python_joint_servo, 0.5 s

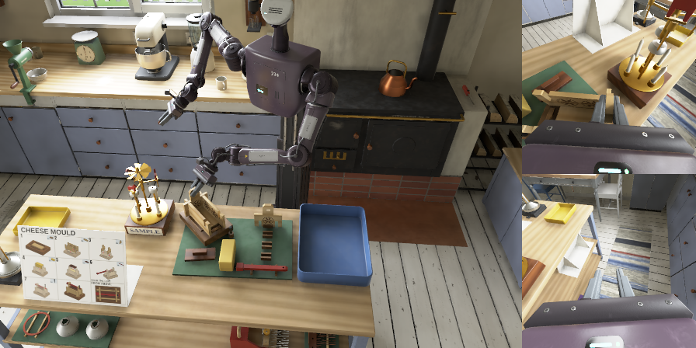R joints 65 122 -123 127 15 -36 -82, 286 -548 241, 58 -49 -65, -65 -76 0, 26. L joints 36 6 -82 79 20 -58 -127, 534 -123 161, 75 -21 -63, -27 -96 0, 12. Torso joints 888. Base. Camera 1406 911 1409, -60 -45 -66, -58 81 -2
right.servo_j([1.140, 2.134, -2.146, 2.222, 0.261, -0.620, -1.437])
right.gripper.move(0.026)
left.servo_j([0.634, 0.109, -1.436, 1.377, 0.341, -1.008, -2.219])
left.gripper.move(0.012)
torso.move(0.888)
base.move(0.000, 0.000, 0.000)

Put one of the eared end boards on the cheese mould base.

right.servo_j([1.132, 2.136, -2.149, 2.231, 0.278, -0.612, -1.457])
right.gripper.move(0.034)
left.servo_j([0.632, 0.116, -1.428, 1.399, 0.332, -1.024, -2.220])
left.gripper.move(0.026)
